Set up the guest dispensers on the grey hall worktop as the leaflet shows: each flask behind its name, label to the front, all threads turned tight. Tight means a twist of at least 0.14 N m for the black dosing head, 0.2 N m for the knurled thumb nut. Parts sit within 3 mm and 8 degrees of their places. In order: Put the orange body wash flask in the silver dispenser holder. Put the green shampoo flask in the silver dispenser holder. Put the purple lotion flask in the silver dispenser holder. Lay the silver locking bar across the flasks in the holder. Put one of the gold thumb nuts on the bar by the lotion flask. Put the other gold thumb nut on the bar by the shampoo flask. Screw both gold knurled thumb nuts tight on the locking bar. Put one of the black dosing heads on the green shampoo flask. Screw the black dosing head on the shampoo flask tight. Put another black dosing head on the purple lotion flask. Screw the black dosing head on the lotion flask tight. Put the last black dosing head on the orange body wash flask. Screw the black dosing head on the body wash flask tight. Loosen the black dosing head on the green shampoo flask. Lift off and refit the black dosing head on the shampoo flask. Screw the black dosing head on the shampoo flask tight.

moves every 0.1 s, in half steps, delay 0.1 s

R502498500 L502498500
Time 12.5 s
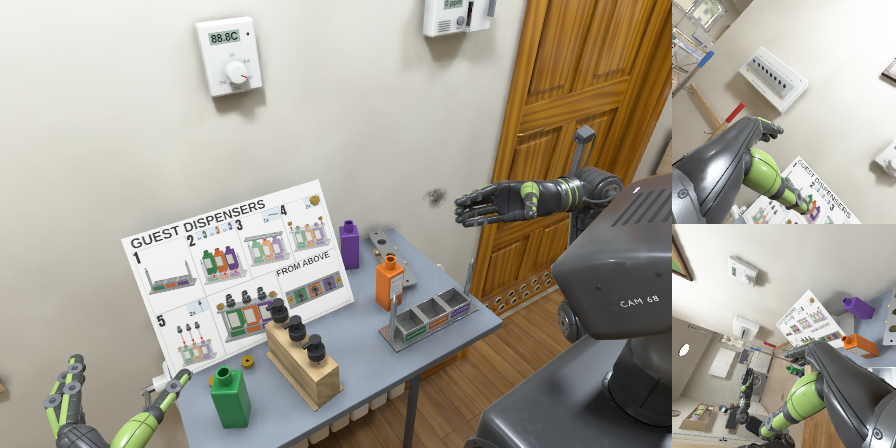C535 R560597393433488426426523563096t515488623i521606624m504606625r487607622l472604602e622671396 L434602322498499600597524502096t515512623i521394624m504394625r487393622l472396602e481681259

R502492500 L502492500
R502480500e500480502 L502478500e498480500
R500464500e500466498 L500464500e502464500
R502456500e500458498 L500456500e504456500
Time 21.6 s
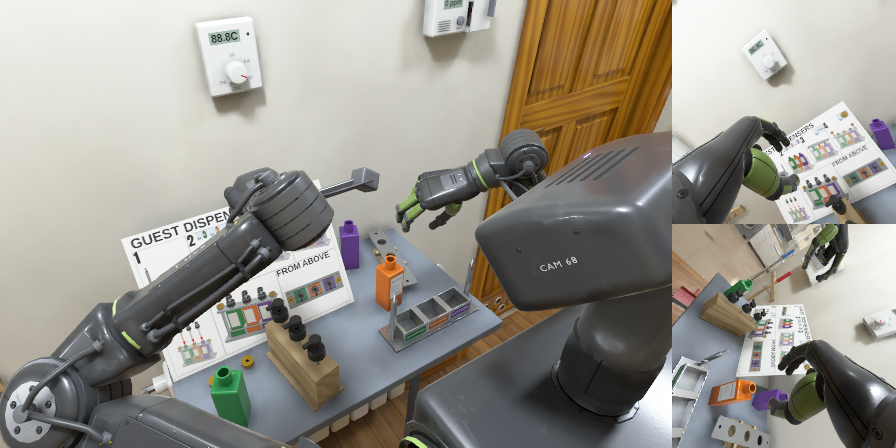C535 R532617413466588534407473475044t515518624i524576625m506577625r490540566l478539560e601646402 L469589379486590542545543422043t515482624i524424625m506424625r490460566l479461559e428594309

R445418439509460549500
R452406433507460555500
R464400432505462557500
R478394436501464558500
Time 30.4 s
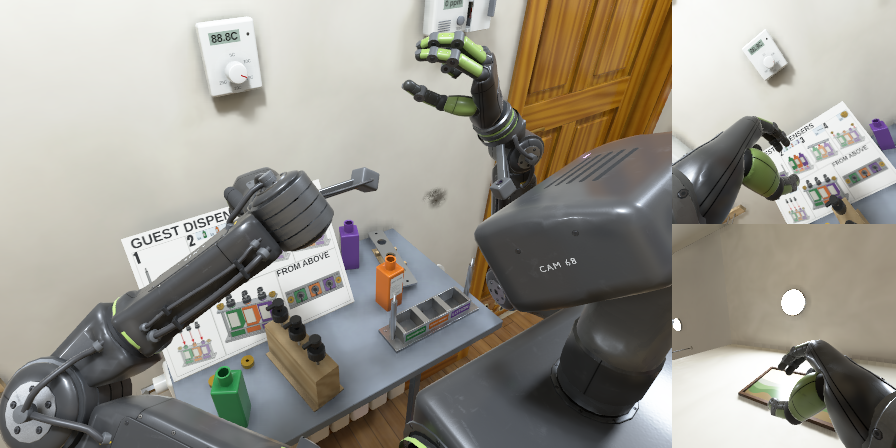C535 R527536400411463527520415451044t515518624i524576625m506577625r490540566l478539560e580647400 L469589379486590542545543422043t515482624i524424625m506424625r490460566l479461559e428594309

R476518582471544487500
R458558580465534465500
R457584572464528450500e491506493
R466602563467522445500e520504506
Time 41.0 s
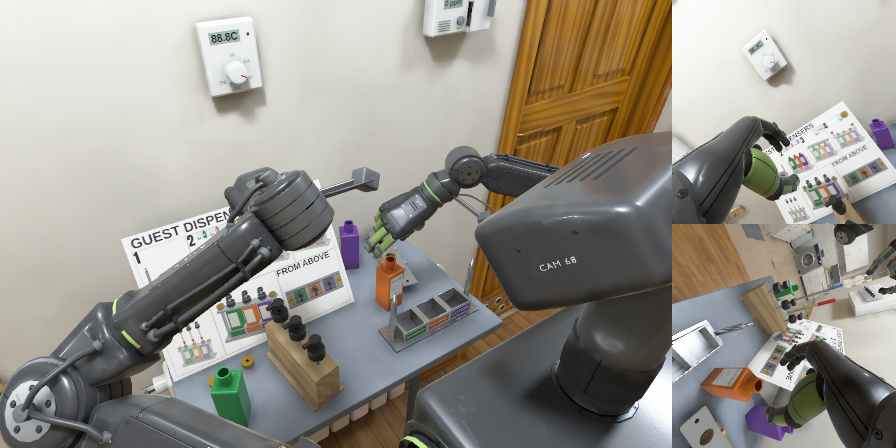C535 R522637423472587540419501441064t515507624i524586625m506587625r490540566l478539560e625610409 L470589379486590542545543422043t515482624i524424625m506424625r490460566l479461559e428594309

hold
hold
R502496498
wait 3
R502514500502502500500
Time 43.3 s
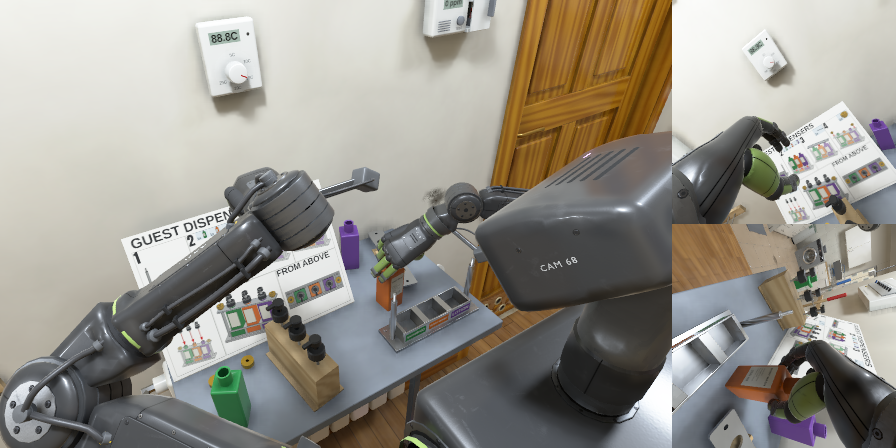C535 R523656423472587541418501443044t515517625i524576625m506576625r490540566l478539559e628617407 L469589379486590542545543422043t515482624i524424625m506424625r490460566l479461559e428594309

Rt502527493i499487498m500488497r500500497
Rt502527493i499484497m500485496r500500497l501501497
Rr500500497
Rr500500497l500500498
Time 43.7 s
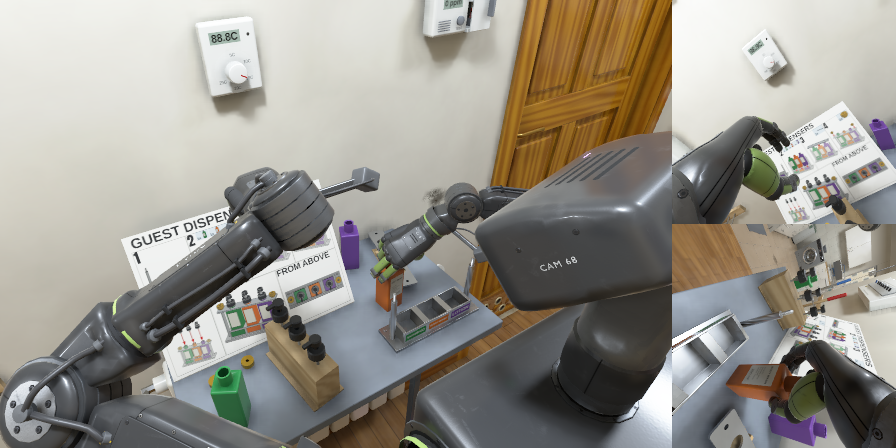C535 R523656423472587541418501443040t516520624i524575625m507575625r490540561l479540555e628617407 L469589379486590542545543422043t515482624i524424625m506424625r490460566l479461559e428594309

Rr500500497l500500498
R502494498
R502482498t502528492r500501498l500501498
R500462496
R505436494500502500500
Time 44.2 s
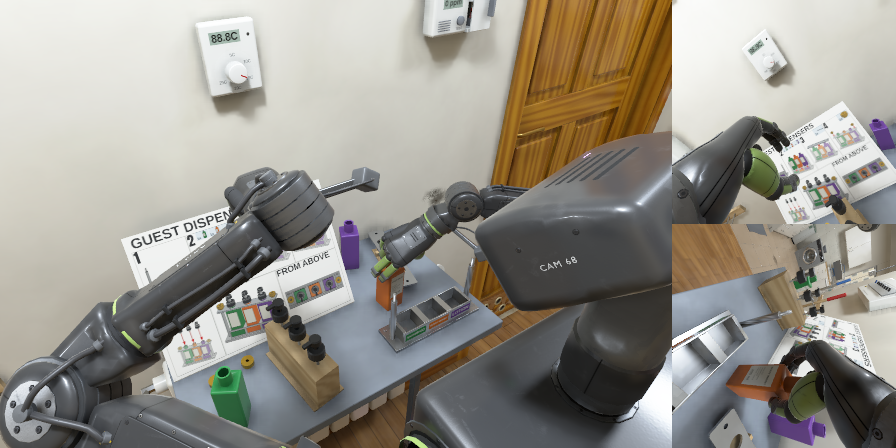C535 R524654423472587541418501443040t516520624i524575625m507575625r490540558l479540553e628616407 L470589379486590542545543422043t515482624i524424625m506424625r490460566l479461559e428594309

R511416491500504500500r500501499l500501499
R524408482500506500500
R537410473500506500500
R552420465500508500500r499501499
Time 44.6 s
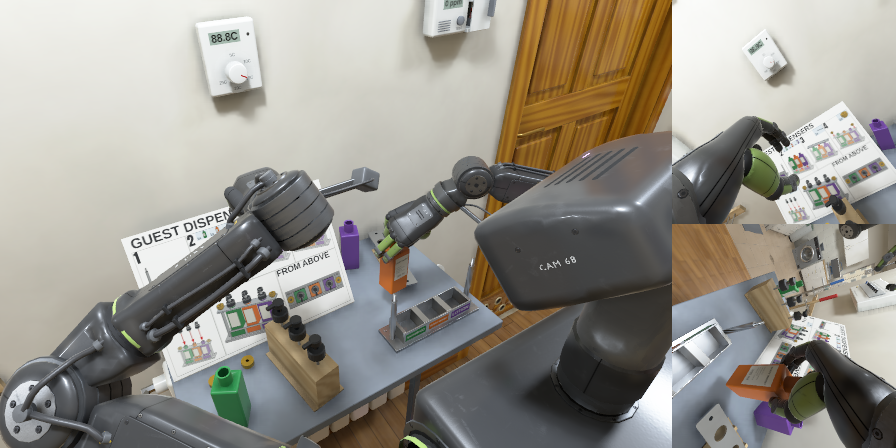C535 R527636421474587542416501445040t516520624i524575625m507575625r490541557l478542552e632609406 L469589379486590542545543422043t515482624i524424625m506424625r490460566l479461559e428594309

R562430458498508500500
R564438458498508500500
R558444461500506500500
R541456472500504500500e530478479
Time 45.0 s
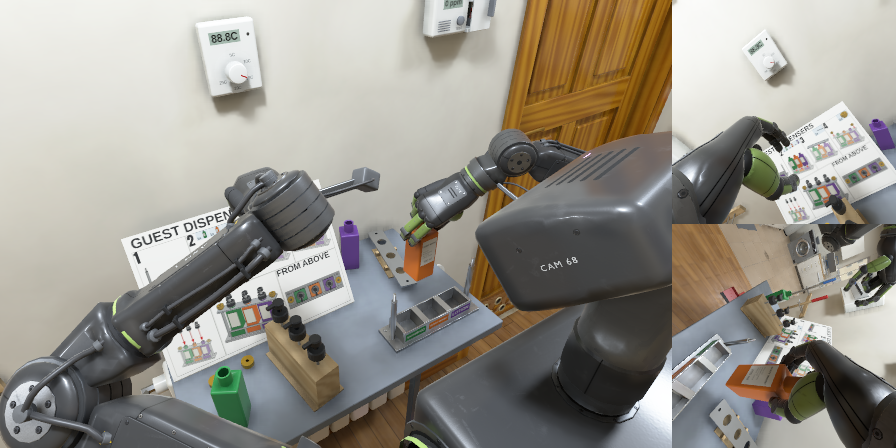C535 R540622413475587543413500451040t516520624i524575625m507575625r490542556l478542551e642604400 L470589379486590542545543422043t515482624i524424625m506424625r490460566l479461559e428594309

R526468482
R511482491
hold
hold
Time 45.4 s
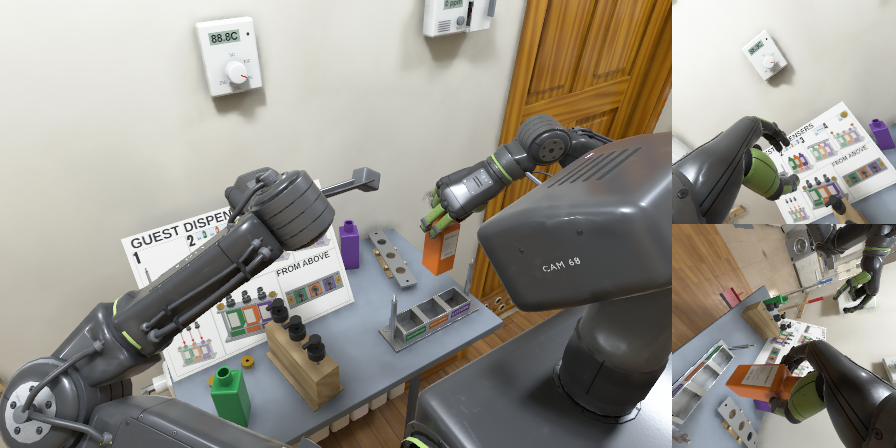C535 R545616409476587543412500452040t516520624i524575625m507575625r490542556l478542551e645602399 L470589379486590542545543422043t515482624i524424625m506424625r490460566l479461559e428594309

hold
R500482498
R500476498
R500508496
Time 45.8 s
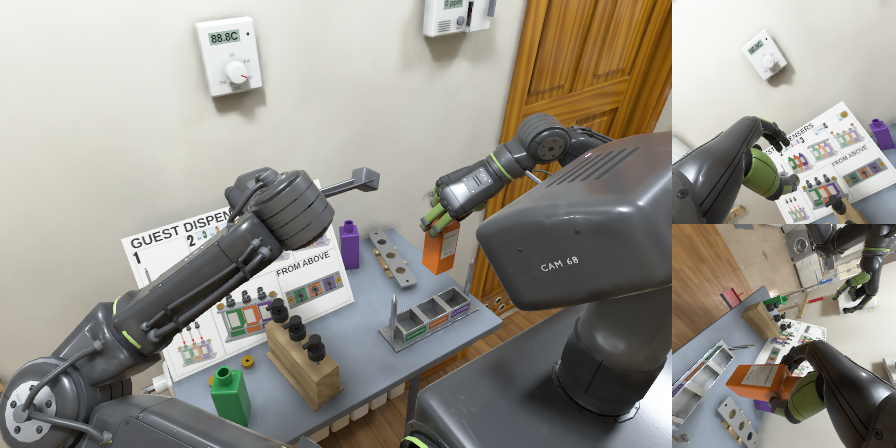C535 R545614410476587543412500452040t516520624i524575625m507575625r490542556l478542551e644601399 L470589379486590542545543422043t515482624i524424625m506424625r490460566l479461559e428594309

R499550494
R500578496
R500586496
R500584496
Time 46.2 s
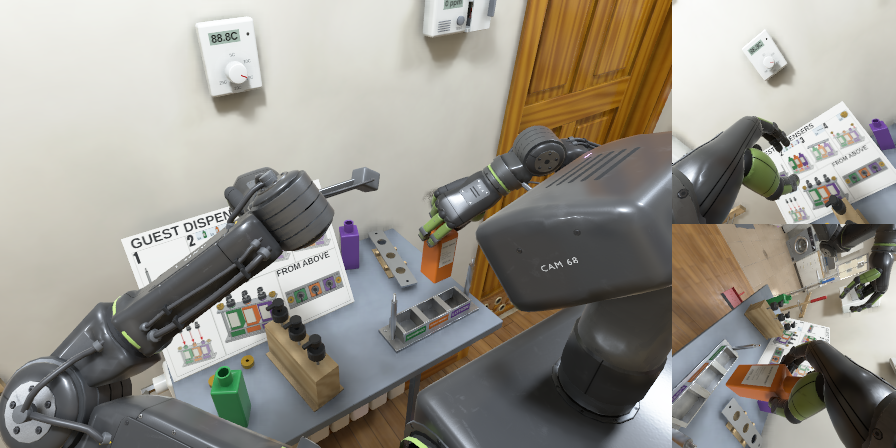C535 R545626409476587543412500452040t516520624i524575625m507575625r490542556l478542551e648606397 L470589379486590542545543422043t515482624i524424625m506424625r490460566l479461559e428594309

R500572496
R500554496
R500534496
R500516496
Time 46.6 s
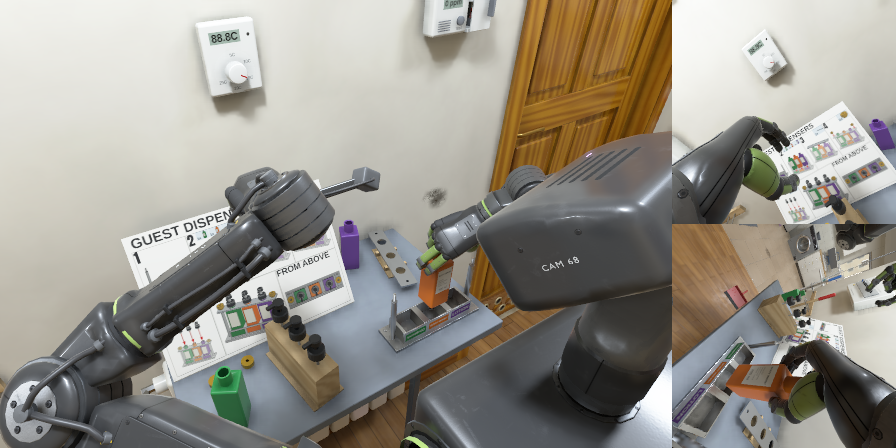C535 R545641409476587543413500451040t516520624i524575625m507575625r490542556l478542551e650609395 L470589379486590542545543422043t515482624i524424625m506424625r490460566l479461559e428594309

hold
hold
hold
R498504498500500498500
R498514500
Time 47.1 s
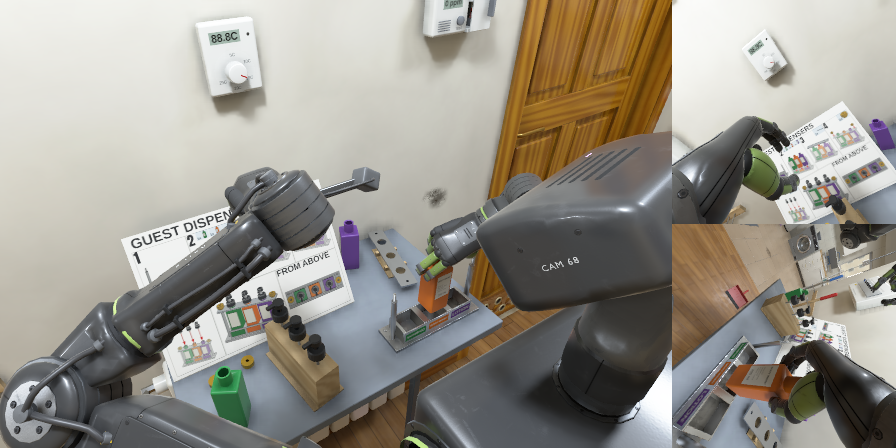C535 R545643409476587543413500451040t516520624i524575625m507575625r490542556l478542551e650610395 L470589379486590542545543422043t515482624i524424625m506424625r490460566l479461559e428594309

R498518498500500498500
R500520498
R500524498
R500528498
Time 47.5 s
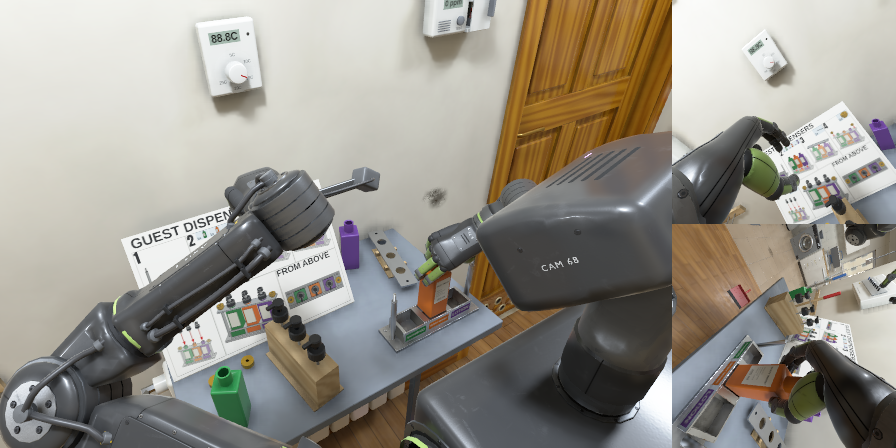C535 R545647409477587543413501451040t516520624i524575625m507575625r490542556l478542551e649611395 L470589379486590542545543422043t515482624i524424625m506424625r490460566l479461559e428594309

R500530496e502502498
R500528498
R500514498
hold
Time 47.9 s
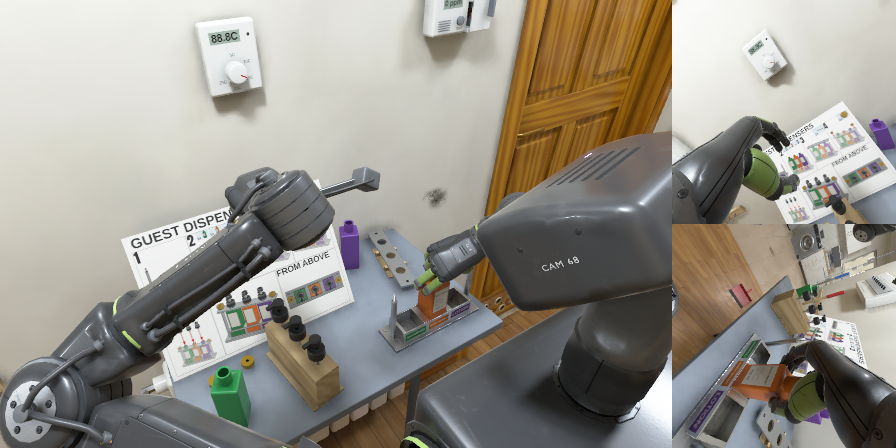C535 R545654409477587543413501451040t516520624i524575625m507575625r490542556l478542551e650612394 L470589379486590542545543422043t515482624i524424625m506424625r490460566l479461559e428594309

R500498496
hold
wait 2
Rt501515497i499493499m499493499
Rt500501500i500499500m500499500
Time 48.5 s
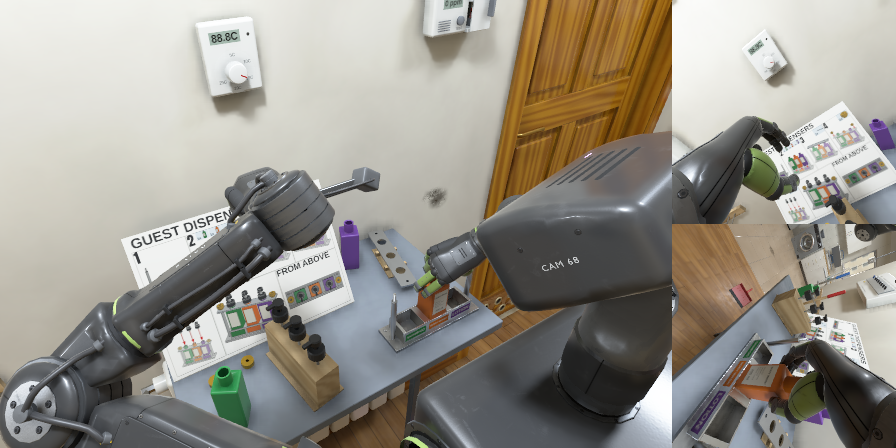C535 R545654409477587543413501451040t516520624i524575625m507575625r490542556l478542551e650612394 L470589379486590542545543422043t515482624i524424625m506424625r490460566l479461559e428594309

R500498498t500498500i500502500m500502500
Rt500496500i500504500m500504500
Rt500491500i500508500m500508500r500499502l500499501
Rr501497503l500498504
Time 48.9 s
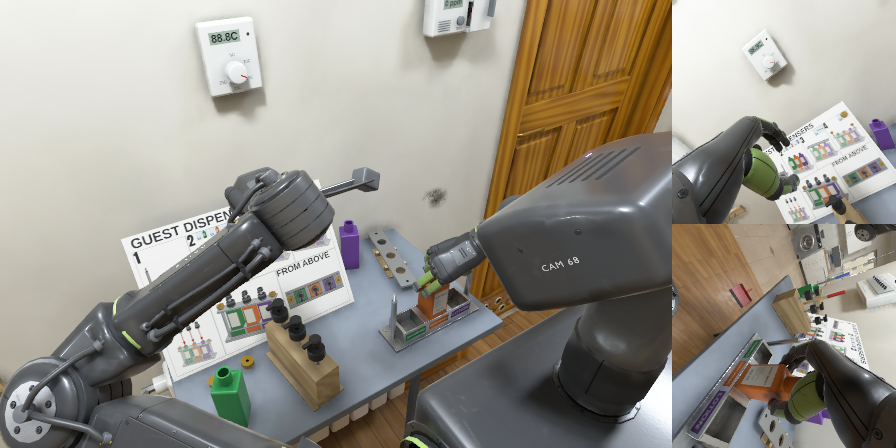C535 R545654409477587543413501451048t516516624i524579625m507579625r490542556l478542551e650612394 L470589379486590542545543422043t515482624i524424625m506424625r490460566l479461559e428594309

Rt500496500i500503500m500503500r500499506l500499503
Rr500500504l501498504
Rr500499503l501498503
Rr500500502l501499503
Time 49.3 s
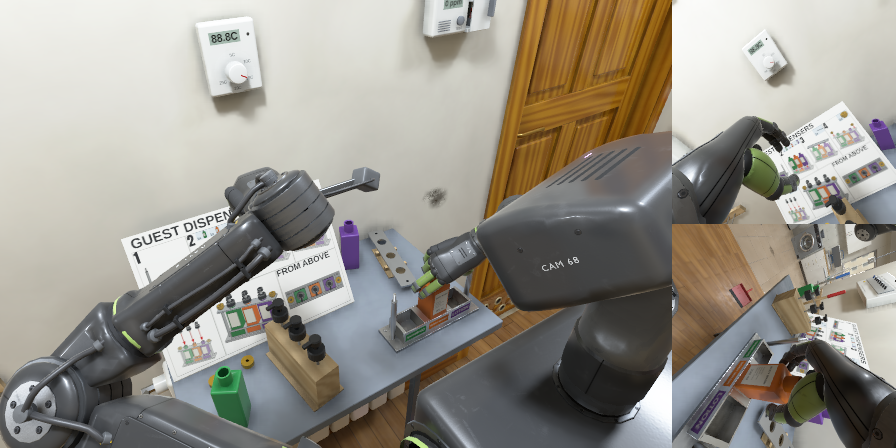C535 R545654409477587543413501451058t516510624i524583625m507583625r490540562l478539556e650612394 L470589379486590542545543422043t515482624i524424625m506424625r490460566l479461559e428594309

Rr500500502
Rr500500502
Rr500500502l500500501
R500488498 L493498493
R500472498l500501501 L479498486500500502500e489492463
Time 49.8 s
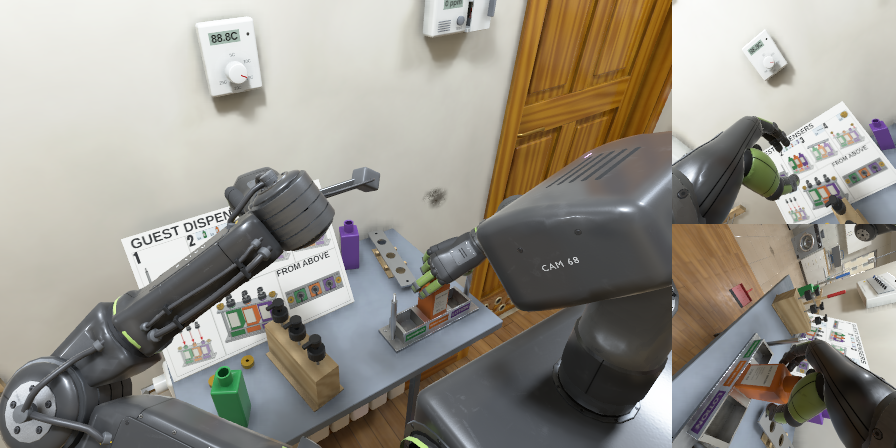C535 R545654409477587543413501451058t516510624i524583625m507583625r490540565l479538559e650612394 L469589379486590542545543422043t515482624i524424625m506424625r490460566l479461559e428594308

R498450496t499497500i500503500m500503500 L460498474498498504500e482494440
R495430493500498500500 L439498460495498506500
R474426481500492500500 L422498453495498510500
R445432467502484500500t500499500 L410498449493496513500
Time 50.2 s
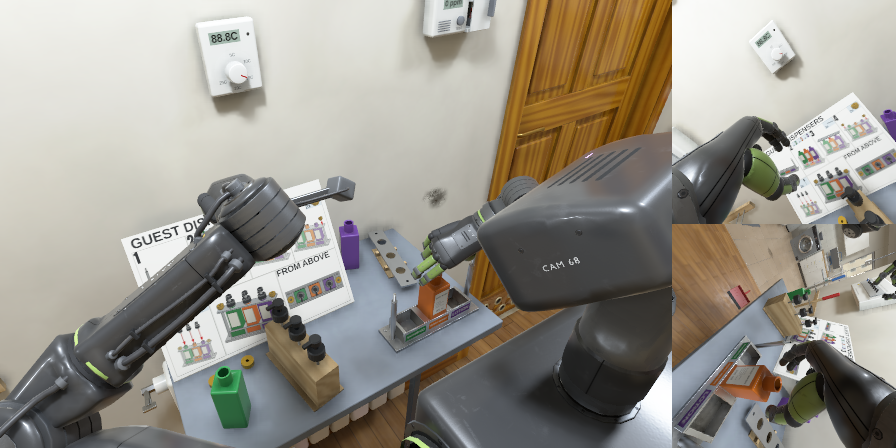C535 R543641407476587542414501449063t515508624i524586625m507586625r490540566l479539559e647609397 L457589372481590539544543421043t515482624i524424625m506424625r490460566l479461559e424595293

R422444457502478500500 L410498451493496513500
R410460449502474500500e404484555 L418500454493498511500
R407472445502470502500 L433498462495498508500
R407480443502468502500 L454496472497498506500
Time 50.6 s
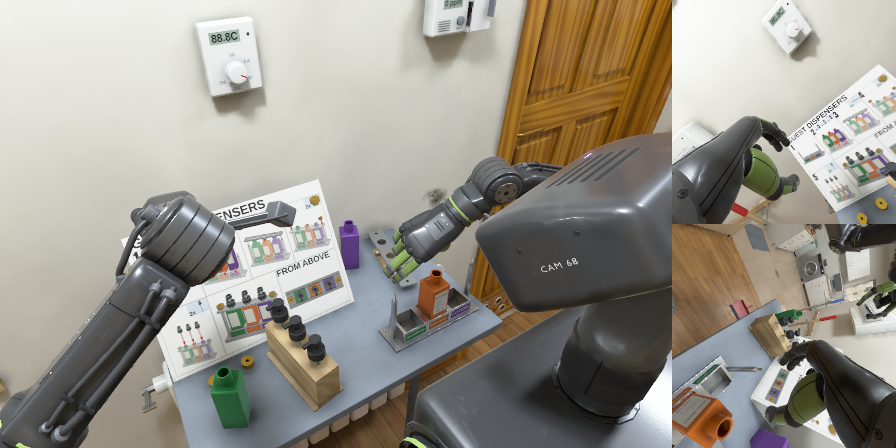C535 R523631397468587538426502433064t515507624i524586625m507586625r490540566l479539559e626606409 L438589362473590534542543420043t515482624i524424625m506424625r490460566l479461559e423599275

R407486445502468502500 L477498484
R407490445502466504500 L493498493
R407494445500464504500
R407496447500464504500e385500501
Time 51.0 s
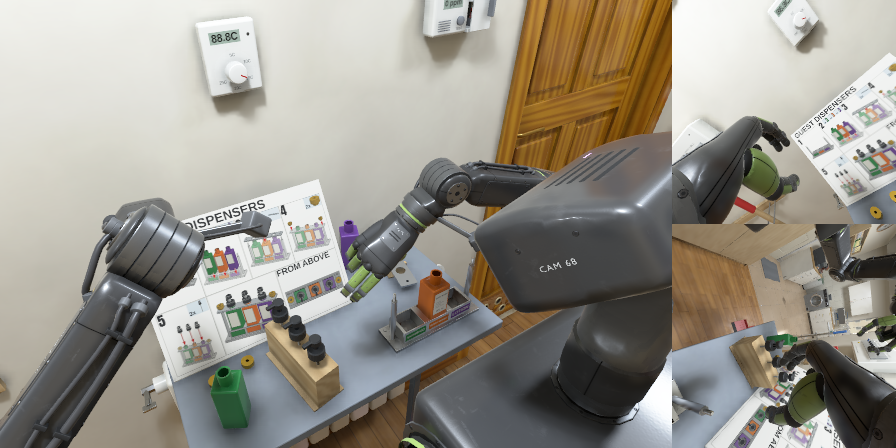C535 R501629385458586529445501416064t515507624i524586625m507586625r490540566l479539559e600607414 L434589360471590533541543420043t515482624i524424625m506424625r490460566l479461559e423599271

R405498447502464504500
R405500445501464506500
R405502445499464506500
R407504447500466504500
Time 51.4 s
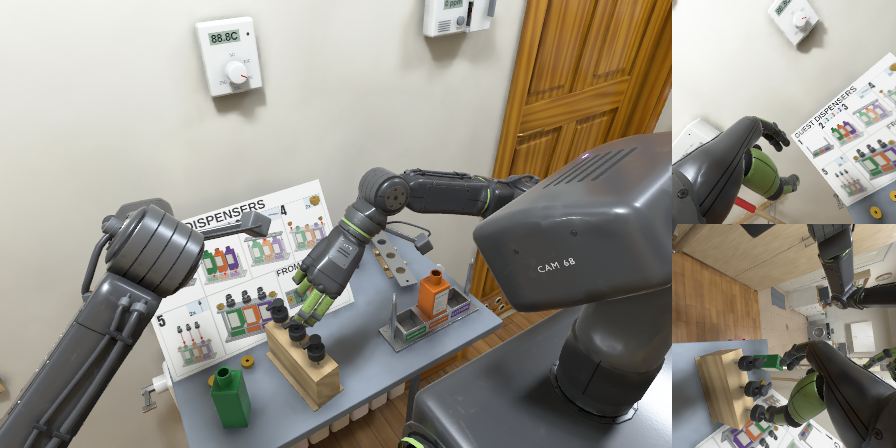C535 R478630372449585516471500404064t515507624i524586625m507586625r490540566l479539559e575609410 L434589360471590533542543420043t515482624i524424625m506424625r490460566l479461559e423599272

R407506447502468504500e394506456
R405510447502470504500e395498446
R411514447500474504500e405484443
R418516452500480504500e419468442 Le500500498
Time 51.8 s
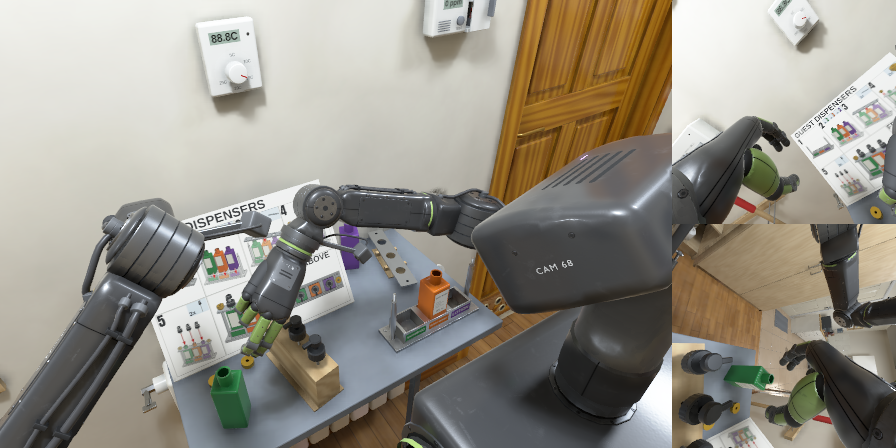C535 R457633360446584503493500400064t515507624i524586625m507586625r490540566l479539559e552608399 L434589360471590533542543420043t515482624i524424625m506424625r490460566l479461559e423599272

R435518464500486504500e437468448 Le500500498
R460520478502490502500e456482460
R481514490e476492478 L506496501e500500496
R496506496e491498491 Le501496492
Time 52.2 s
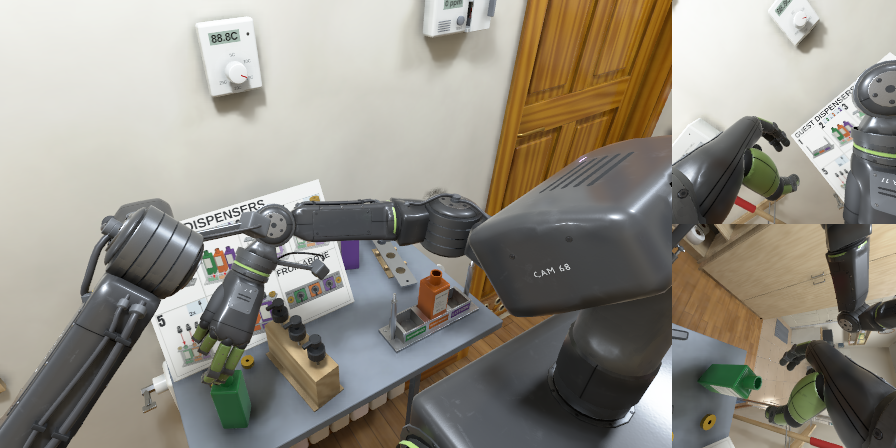C535 R446637354445584499502500400064t515507624i524586625m507586625r490540566l479539559e542603391 L434590360471590533542543420043t515482624i524424625m506424625r490460566l479461559e423599272

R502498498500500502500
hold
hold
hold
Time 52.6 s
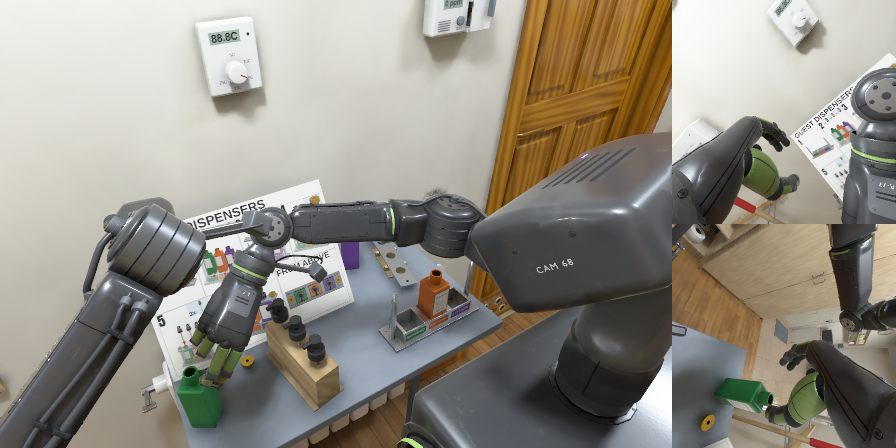C535 R446637354445583499502500400064t515507624i524586625m507586625r490540566l479539559e542603391 L434589360471590533541543420043t515482624i524424625m506424625r490460566l479461559e423599272

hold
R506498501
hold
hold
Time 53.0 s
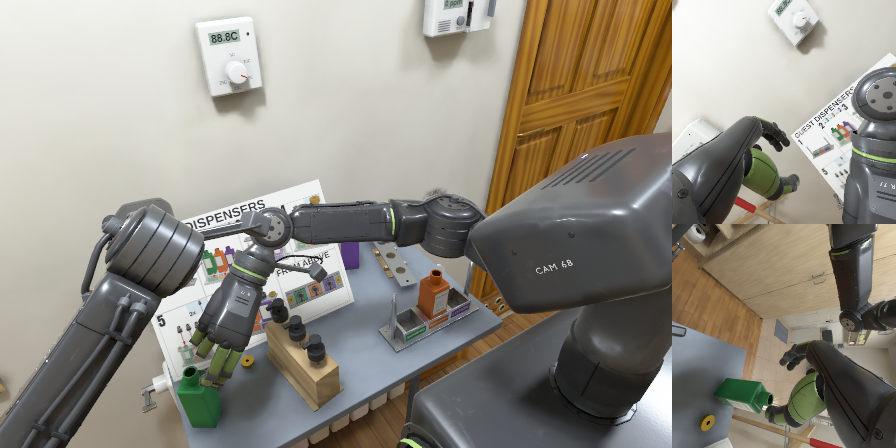C535 R446637355445583499502500400064t515507624i524586625m507586625r490540566l479539559e542603391 L434589360471590533542543420043t515482624i524424625m506424625r490460566l479461559e423599272

hold
hold
R517494508500504500500e511488511 L502512498498502500500t500510500i500490500m500490500
R536490519498508500500e533476529 L502530496494506501500e502510480
R557486535498512500500e558476548 L502552496486512505500t500508500e505510466
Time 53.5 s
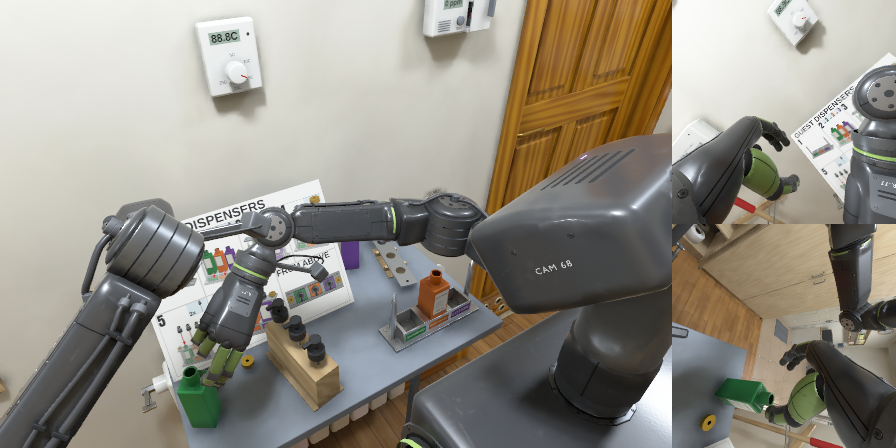C535 R448637356445583500500500400064t515507624i524586625m507586625r490540566l479539559e546601394 L434592360472590532541542419054t515487624i524418626m506418626r490460566l479461559e424600270

R574482545498518498500e577488555 L504570496477518508500
R589484555496526496500e589490557 L503590494469524511500
R593478557496530498500e602480552 L501598492464528517500
R595478557496534496500e609470542 L501602492464532521500
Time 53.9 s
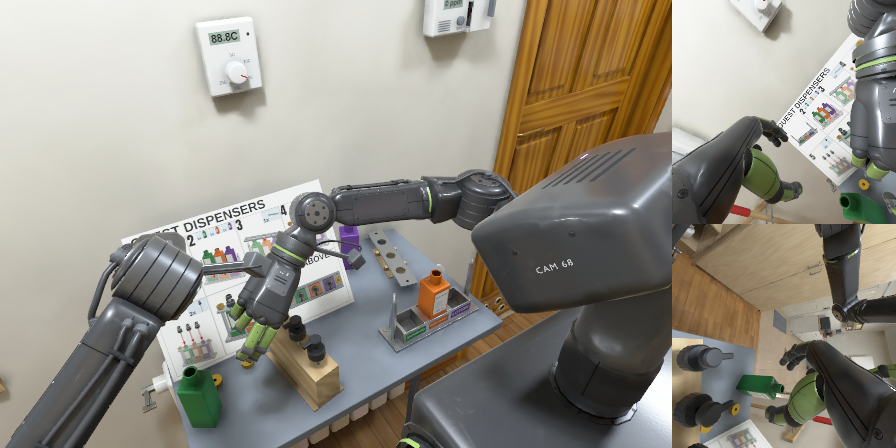C535 R465634367447584507483498401064t515507624i524586625m507586625r490540566l479539559e567597407 L434609358469593519525527407063t515492624i524414625m506414625r490460566l479461559e425603264

R595476557494536495500e611470533 L501600492466530521500
R593476559494538495500e612470523 L503592492472526519500
R593478559494540495500e610466510 L503580492478520516500
R595478559494542497500e612468500 L503558494487514511500
